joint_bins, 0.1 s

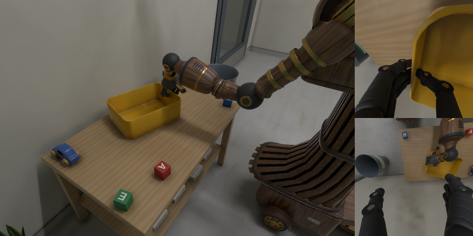R joints 110 -23 6 8 -114 -64, 665 42 1062, 0 0 -100, 0 100 0, 126, tips 0 -75 145, 23 74 147, 0 74 147, -23 74 147. L joints 30 2 73 -158 88 74, 675 179 588, 26 -33 -91, 32 91 -24, 0, tips 0 11 143, 23 -4 143, 0 -4 147, -23 -5 148. Torso joints 535. Camera 142 952 1154, 42 -67 -61, -84 -54 2

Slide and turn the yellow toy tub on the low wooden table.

130 128 124 129 130 128 255 128 128 128 128 128 128 128 128 128 128 128 128 131 128 123 128 123 138 0 128 128 128 128 128 128 128 128 128 128 128 128 128
